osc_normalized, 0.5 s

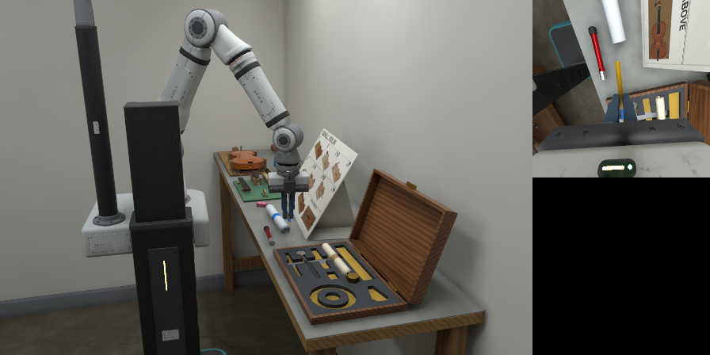R -159 -353 107, 1 0 -100, -11 -99 0, 7. Base. Camera -1338 -75 582, 94 -17 -29, -18 -98 -1

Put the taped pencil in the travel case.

[-0.691, 0.090, -0.088, -0.005, -0.005, 0.215, 1.00, 0.000, 0.000, 0.000]
